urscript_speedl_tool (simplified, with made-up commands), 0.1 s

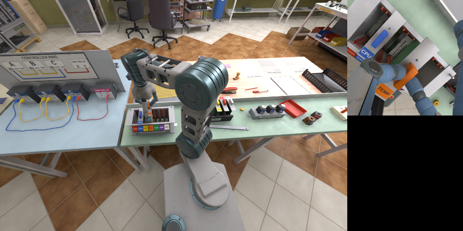R -140 503 448, 1 99 12, 100 -2 7, 5, tips 0 -11 156, 97 0 156, 0 13 156, -98 0 156. Base. Camera 739, 0 81 59, 100 0 0

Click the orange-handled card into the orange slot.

speedl(in_tool([-0.020, -0.005, 0.178, 0.00, 0.00, 0.00]), a=5)
rq_move(255)
set_thumb([0.000, 0.000, 0.000])
set_index([0.000, 0.000, 0.000])
set_middle([0.000, 0.000, 0.000])
set_ring([0.000, 0.000, 0.000])
set_base([0.000, 0.000, 0.00])
